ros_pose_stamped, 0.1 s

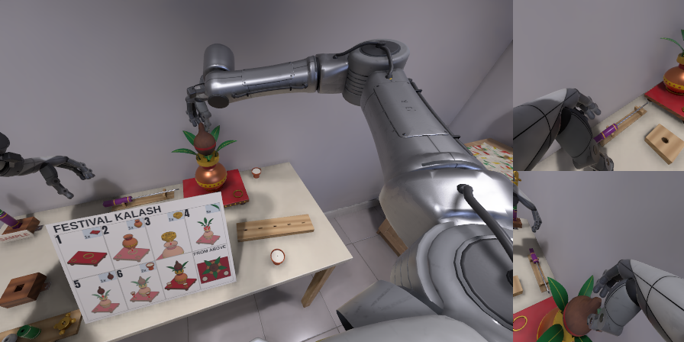R 755 -132 1064, 4 2 -100, 94 34 4, 39, tips 14 23 134, 25 78 135, 7 79 135, -12 79 131. L 800 293 925, -21 -33 -92, -92 38 8, 79, tips 11 -3 134, 25 -98 136, 6 -99 135, -12 -99 131. Base. Head -26 42. Camera 133 -36 1398, 66 -33 -67, -44 -90 0
right_pose: {position: {x: 0.7552, y: -0.1319, z: 1.0636}, orientation: {x: 0.573, y: 0.819, z: 0.018, w: 0.010}}
right_gripper: {position: 0.0391}
right_thumb: {thumb_x: 0.0141, thumb_y: 0.0231, thumb_z: 0.1339}
right_index: {index_x: 0.0253, index_y: 0.0781, index_z: 0.1354}
right_middle: {middle_x: 0.0068, middle_y: 0.0787, middle_z: 0.1350}
right_ring: {ring_x: -0.0117, ring_y: 0.0789, ring_z: 0.1311}
left_pose: {position: {x: 0.8002, y: 0.2927, z: 0.9246}, orientation: {x: 0.553, y: -0.809, z: 0.076, w: 0.183}}
left_gripper: {position: 0.0794}
left_thumb: {thumb_x: 0.0107, thumb_y: -0.0029, thumb_z: 0.1344}
left_index: {index_x: 0.0246, index_y: -0.0983, index_z: 0.1356}
left_middle: {middle_x: 0.0062, middle_y: -0.0988, middle_z: 0.1354}
left_ring: {ring_x: -0.0117, ring_y: -0.0990, ring_z: 0.1314}
base: {forward: 0.0000, left: 0.0000, turn_left: 0.000}
head: {pan: -0.455, tilt: 0.733}

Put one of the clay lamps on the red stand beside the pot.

right_pose: {position: {x: 0.7543, y: -0.1343, z: 1.1027}, orientation: {x: 0.572, y: 0.820, z: 0.019, w: 0.013}}
right_gripper: {position: 0.0394}
right_thumb: {thumb_x: 0.0141, thumb_y: 0.0233, thumb_z: 0.1339}
right_index: {index_x: 0.0253, index_y: 0.0782, index_z: 0.1354}
right_middle: {middle_x: 0.0067, middle_y: 0.0788, middle_z: 0.1350}
right_ring: {ring_x: -0.0116, ring_y: 0.0790, ring_z: 0.1311}
left_pose: {position: {x: 0.8000, y: 0.2927, z: 0.9249}, orientation: {x: 0.553, y: -0.809, z: 0.076, w: 0.183}}
left_gripper: {position: 0.0791}
left_thumb: {thumb_x: 0.0106, thumb_y: -0.0030, thumb_z: 0.1344}
left_index: {index_x: 0.0246, index_y: -0.0982, index_z: 0.1359}
left_middle: {middle_x: 0.0063, middle_y: -0.0987, middle_z: 0.1354}
left_ring: {ring_x: -0.0117, ring_y: -0.0989, ring_z: 0.1314}
base: {forward: 0.0000, left: -0.0001, turn_left: 0.000}
head: {pan: -0.453, tilt: 0.733}
